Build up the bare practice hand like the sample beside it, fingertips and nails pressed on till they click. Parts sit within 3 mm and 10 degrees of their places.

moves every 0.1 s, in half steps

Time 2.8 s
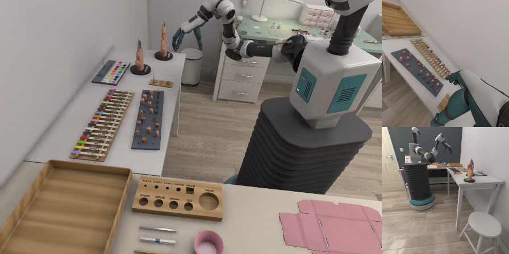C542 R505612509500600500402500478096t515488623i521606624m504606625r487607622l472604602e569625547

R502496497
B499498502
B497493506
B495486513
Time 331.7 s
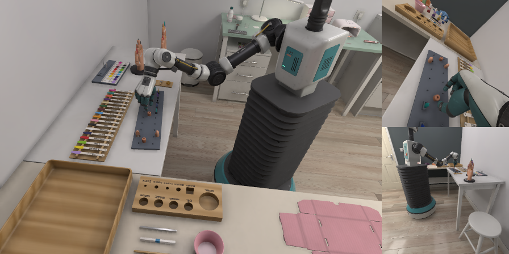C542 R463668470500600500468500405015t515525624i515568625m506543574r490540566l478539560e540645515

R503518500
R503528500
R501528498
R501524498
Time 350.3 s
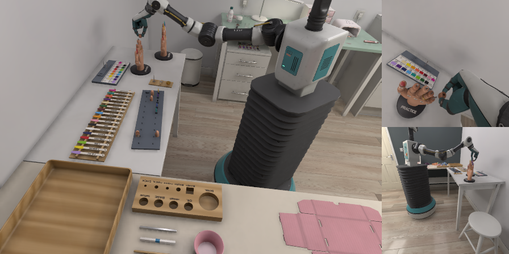C542 R438633589500600501402500518004t515534624i516561625m507545563r490542556l478542551e533618569

R506508499
hold
hold
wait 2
R504496498
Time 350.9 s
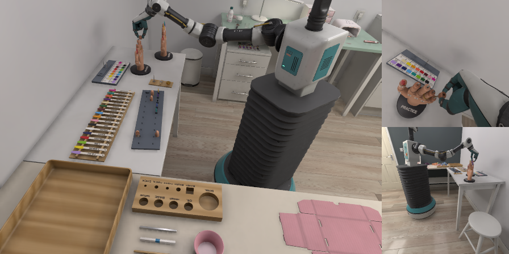C542 R438635589500600501402500518004t515534624i516561625m507545563r490542556l478542551e534619570

hold
hold
hold
hold
R505496496
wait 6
R506498499499500502500
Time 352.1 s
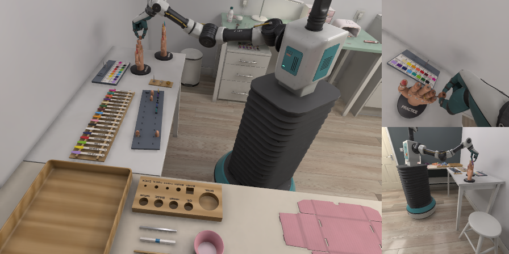C542 R438635589500600501402500518004t515534624i516561625m507545563r490542556l478542551e534619570

R504502498498500506500
R504504498499500507500
R506506499
R504508498
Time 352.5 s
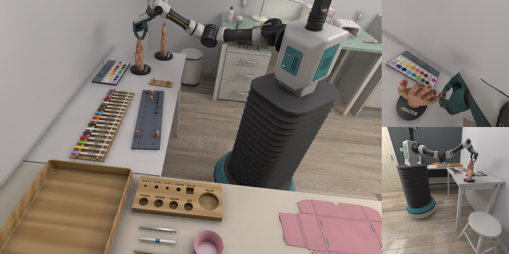C542 R438636589497600500402497518004t515534624i516561625m507545563r490542556l478542551e537621573

R504508498
R504508498
R506506499
hold
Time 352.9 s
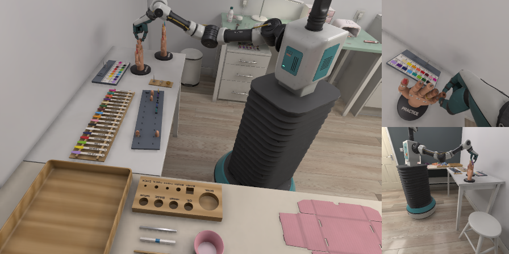C542 R438639588497600500402497518004t515534624i516561625m507545563r490542556l478542551e538622574

hold
hold
R504506498
R504516498
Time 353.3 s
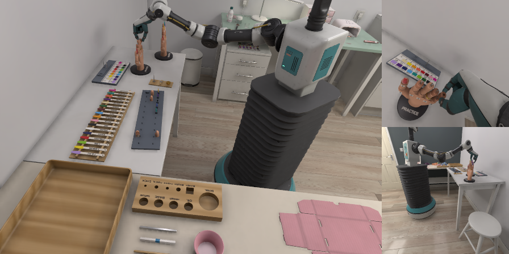C542 R438639588497600500402497518004t515534624i516561625m507545563r490542556l478542551e538622574

R504520501
R504514501t500507498i501491497r499501500
R506510499t500502499i500497499r500501500
R504504498t500499500i500501500r500499500
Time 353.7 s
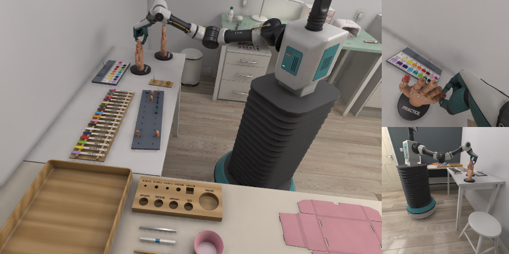C542 R438643588497600500402497518005t515534624i515561625m507545563r490543556l478542551e539624575

Rt500497500i500503500r500499500
Rt500496500i500504500
hold
Rt500497500m500499503r500500502l500499502
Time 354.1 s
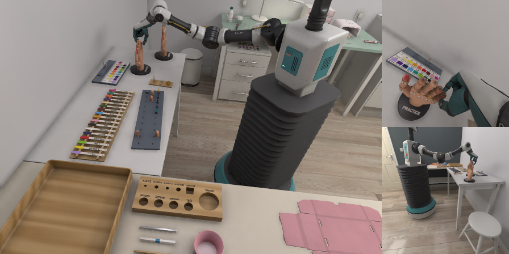C542 R438644588497600500402497518010t515530624i515565625m507545563r490542556l478542551e539624575

R504494498i500501500m500499506r500499504l500499503
R506478499t500498500l501498506
R506458499r500499506l500499504
R503436500t500499501m499498504l500500503
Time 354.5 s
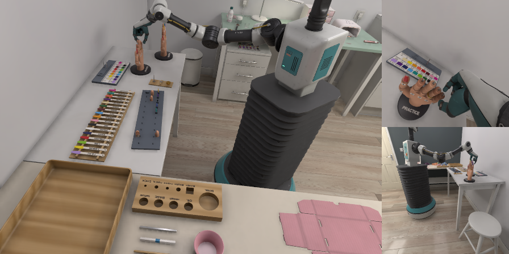C542 R438640588497600500402497518012t515528624i515566625m507544568r490540561l478540556e538623575

R502430494500498500500m499499504r500500504l500500502
R500438477500490500500r500500502
R498454458500482500500m500500502r500500502
R494474429500472500500m500501502l501500501
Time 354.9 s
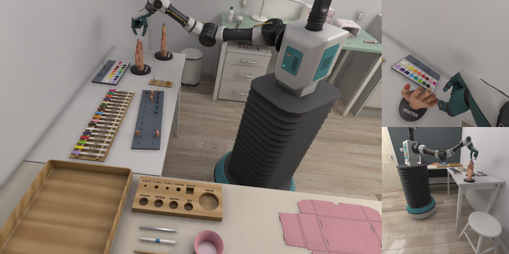C542 R438629584497600500401497512012t515527625i516566625m506543572r490540565l478540558e533618569

R492490405500464500500
R498506392500456500500
R500514389500450500500l500499501
R506522391500446500500m500500501
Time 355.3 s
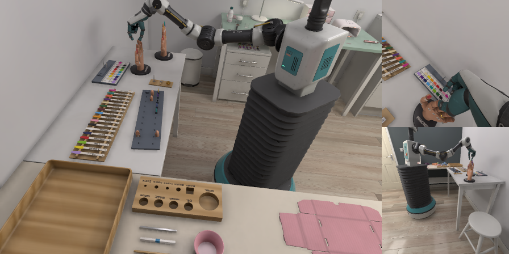C542 R436630564498600499402497482013t515527625i516566625m506543574r490540566l479540559e531620561

R512526393500444500500
R518532395501442498500
R521536398501442498500
R527538397498440499500
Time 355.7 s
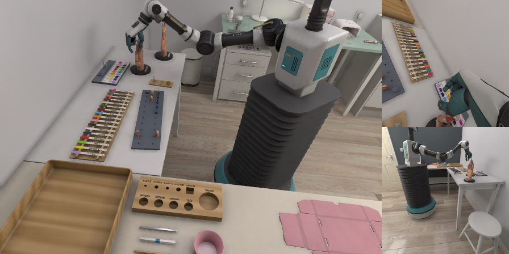C542 R439637542499600499417499444013t515527625i516566625m506543574r490540566l478539559e530624554

R533542402498442499500
R538544405500442500500
R543546409501444498500
R546548414501448498500
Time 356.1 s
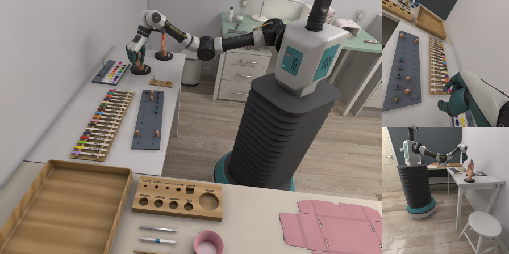C542 R445646523500600500446499416013t515527625i516566625m506543574r490540566l478539559e530629547

R551552415500450500500
R555554423500454500500
R557554430500460500500
R553552445500472500500
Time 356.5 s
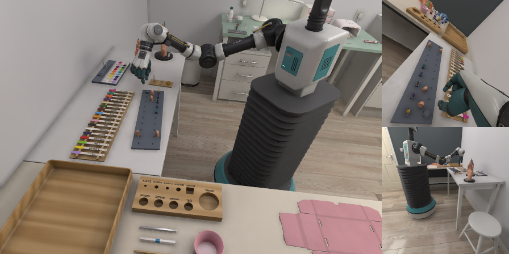C542 R454657508500600500473500404013t515527625i516566625m506543574r490540566l478539559e533636541

R545546459501482498500
R531538476
R518530486498496499500
R509518495
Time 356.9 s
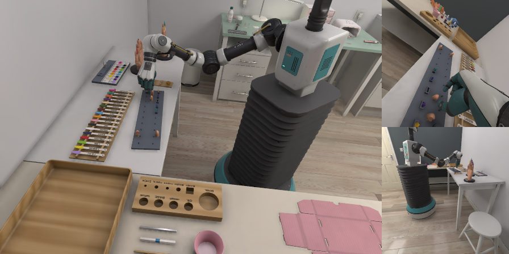C542 R462667501500600500485500401013t515527625i516566625m506543574r490540566l478539559e537643540

R504506498
hold
R503496500
R503496500
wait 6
R502496501
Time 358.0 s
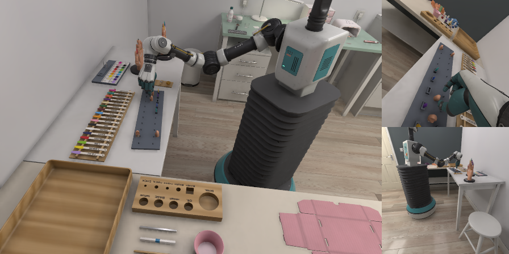C542 R462668500500600500485500401013t515527625i516566625m506543574r490540566l478539559e537643540

hold
hold
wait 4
R503506500
R503518500502500501500
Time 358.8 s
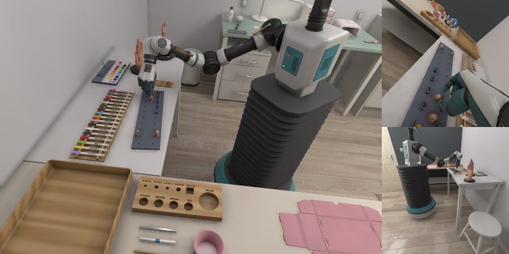C542 R462670501500600500485500401013t515527625i516566625m506543574r490540566l478539559e537643540

R504528498
R502528497
R501526498
R503520500t500506500i500496500
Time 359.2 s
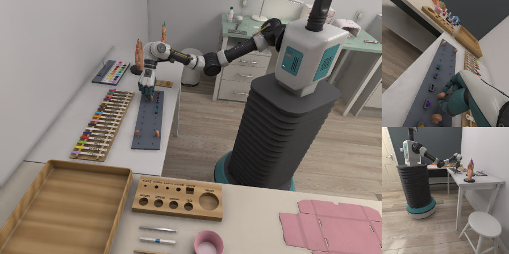C542 R462676500500600500485500401012t515527625i516566625m506543574r490540566l478539559e538645539

R503512500
R503504500t500506500i500496500
Rt500505500i500496500
Rt500505500i500496500
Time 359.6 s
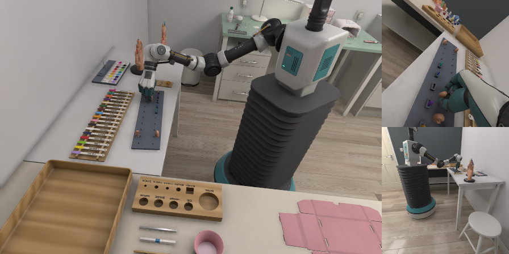C542 R462678500500600500485500401004t515534625i516562626m506543574r490540566l478539559e539646539

Rt500501500i500499500
Rt501505498i501496498m500500499r500500499
R503494500t501509496i501491497m500500497r500500497l501500497
R503484500500504500500t501511496i501490497
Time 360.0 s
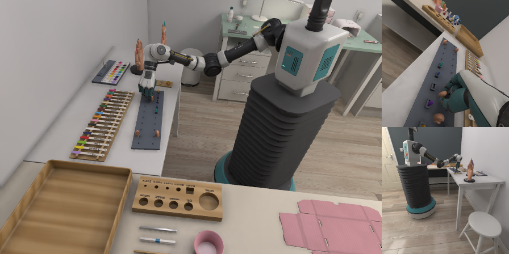C542 R462677500500600500485500401002t515536624i516561625m506543573r490540564l479539558e539646539

R503472500500512500500m500500497r500500497
R503474500500532500500m500500497r500500497l501501497
R503484502500552500500m500500497r500500497
R503492502500564500500t501510497i502490497m500500497r500500497
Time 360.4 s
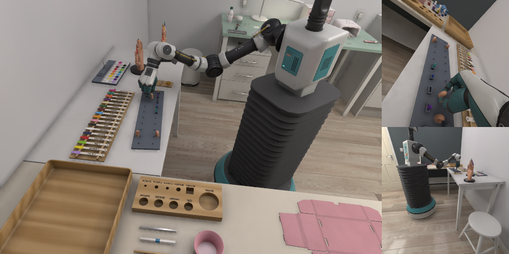C542 R462674501500600500460500409001t515536624i516560625m506544569r490540561l479540555e541649542

R503492502500568500500m500500497r500500497l500500498
R502492501499568502500m500500497l500500498
R500492503502570501500m500500497r500501497
R502494504500570500500m500500497l500501499
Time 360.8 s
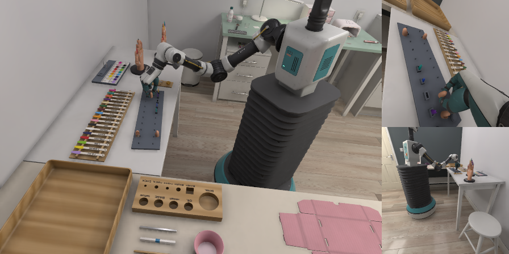C542 R462673502500600500421500438001t515536624i516560625m506544565r491541558l479540552e548656542

R502496504500568500500
R502500504500568500500
R503500502502564501500m500501499r499501499l500501499
R503502502503556500500
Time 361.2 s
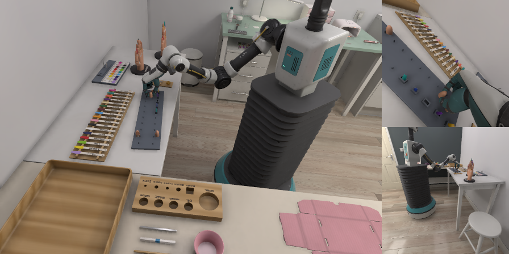C542 R462673502500600500402500480002t515536624i516560625m507544563r490541556l478541551e552660533

R502504501501546498500
R503510500500530500500r500502499
R503516500502514501500
R503516500
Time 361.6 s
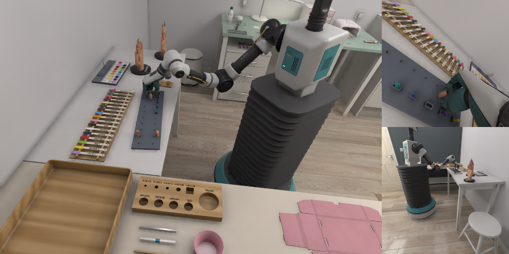C542 R462676503500600500400500498002t515536624i516560625m507545563r490543556l478542551e554662527

hold
R503500500
hold
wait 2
R503498500t501505499i501495499
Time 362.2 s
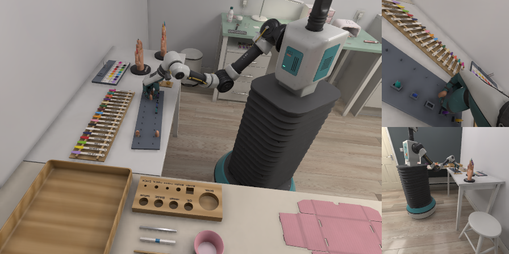C542 R462677503500600500400500498002t515536624i516560625m507545563r490543556l478542551e555662527

R503500500t500499500i500499500
Rt500498500i500502500
Rt500496500i500504500
Rt500494500i499506500m500500502r500499502l500499501
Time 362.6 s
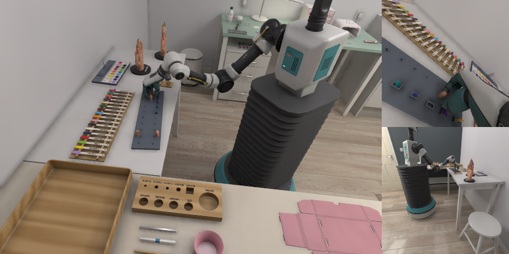C542 R462678503500600500400500498006t515533624i516563625m507545563r490543556l478542551e555662527

Rt500494500m500499505r500496503l501497503
Ri499502500m500498507r500499505l500498505
R503486500m500498505r500499504l500499503
R503470500m500499504r500500506l500500502
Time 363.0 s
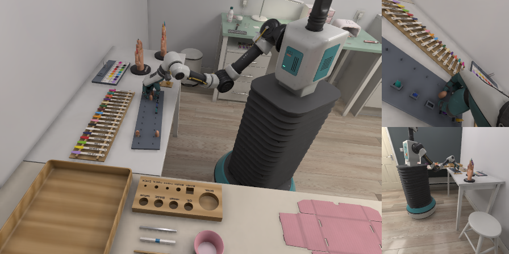C542 R462677503500600500400500498013t515527624i515567626m507543570r490541560l478539555e555662527

R501462498500488500500r500499505l500501503
R501466498500470500500m500500502
R502476501500452500500m500501502r500500502
R503480500500442500500l501500501
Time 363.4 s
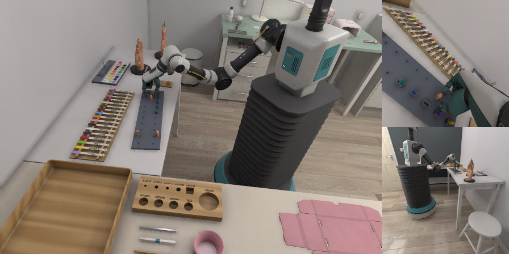C542 R462671503500600500402500480013t515527624i515567626m507542572r490540565l478540558e552660532

R503484500498438499500l501499502
R502486497497438500500m499501501l500499501
R502488497499438502500l500499501
R502486497499436502500
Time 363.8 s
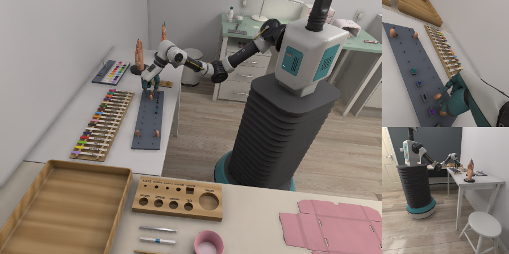C542 R462669502500600500420500440013t515527624i515567626m506543574r490540566l478539559e548656541

R503486500498436499500m500500501
R503488500498436499500t500501500i500498500
R504488498500440500500t500502499i500497499
R504486495499444502500t501507498i501492498m500500498r500500498l501501498
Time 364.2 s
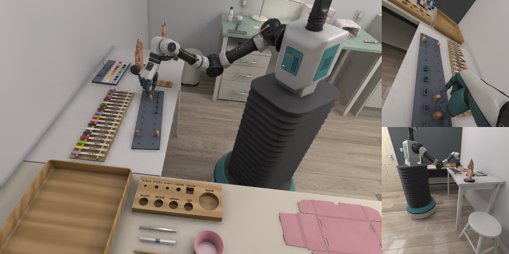C542 R462668502500600500454500411012t515528624i515566625m506543574r490540566l478539560e542649544

R504488495500450500500t500501500i500498500m500501500r499500500l501500500
R502494497500458500500t500504499i500496499m500500499r500500499l500500499
R505500496500468500500t501506499i501493498m500500497r500500497l500500497
R504504498500480500500t500497501i499502501m500500501r500500501l500500501
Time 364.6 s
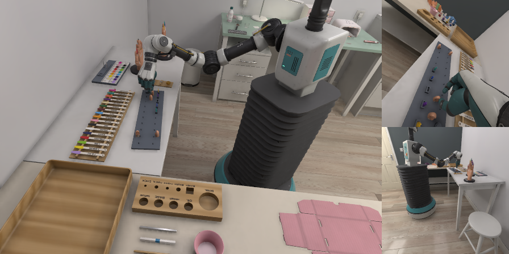C542 R462667501500600500483500401003t515533623i516559624m506544572r490540564l479539558e537643541

R503506500500490500500t500499501i500501501m500500501r500500501l500500501
R503504500t499496501i499505501m500500503r500500502l500500502
Rt500498501m500500501
hold
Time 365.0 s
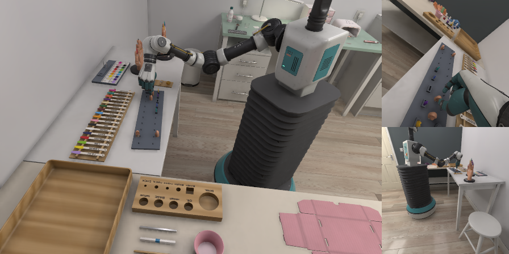C542 R462669501500600500488500401008t515530624i516563625m506543574r490540566l478539559e537643540

hold
Ri500501501
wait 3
R498508499500496500500
R497518498500492500500
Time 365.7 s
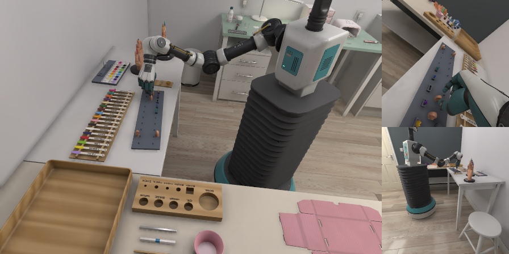C542 R462669501500600500489500401010t515529625i516564626m506544574r490540566l478539559e536643540

R498522499500492500500
R500520500t500506500i500494500
R503512500
R504506501t500506500i501493500
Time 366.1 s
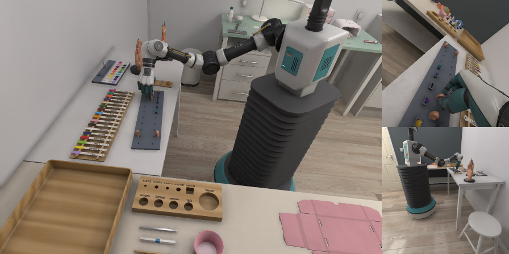C542 R461674501500600500492500400002t515534625i516559626m506543574r490540566l478539559e536643538

Rt500506500i501493500
R503498500t500505500i501493500
Rt500502499i500496499
Rt500508497i501490496m500500499r500500499
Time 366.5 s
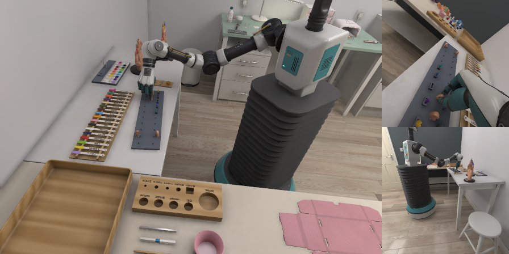C542 R461674501500600500492500400000t515535625i516555626m506543574r490540566l478539559e536643538

R503496500t501515494i502486494m500500497r500500497l501500497
R502480504500504500500t502521492i503484493
R501458511499512502500t503522492i503486494m500500497r500500497
R495434529499522502500t503520493m500500497r500500497l501501498
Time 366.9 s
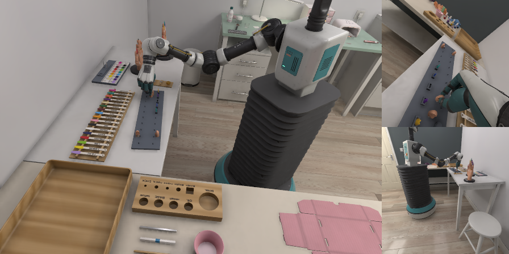C542 R461669503500600500487500401000t515536625i518554626m506544571r490540562l479539556e536643540

R489422550500532500500i502486493m500500497l501501498
R484416566499542502500i501483492m500500497r500500497l500500498
R482420575499548502500m500500497l500500498
R482424582499552502500m500500497r500501497l500500498
